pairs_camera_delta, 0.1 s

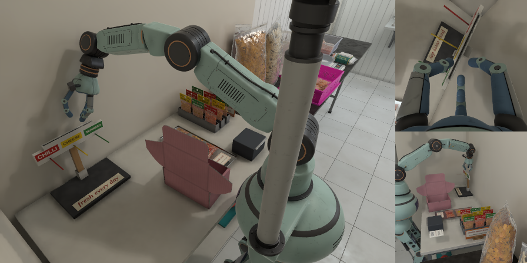R -421 -58 915, -34 90 26, -76 -43 48, 36, tips 0 -25 146, 21 12 146, -26 14 148. Base. Camera 837, 1 -78 -62

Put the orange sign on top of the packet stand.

position x=+43 y=-23 z=+22 rotation rx=-0.5 ry=+3.7 rz=+3.0 grip=-3 thumb thumb_x=+0 thumb_y=+0 thumb_z=+0 index index_x=-1 index_y=+0 index_z=+0 middle middle_x=+3 middle_y=-2 middle_z=-1 | base forward=+0 left=+0 turn_left=+0.0
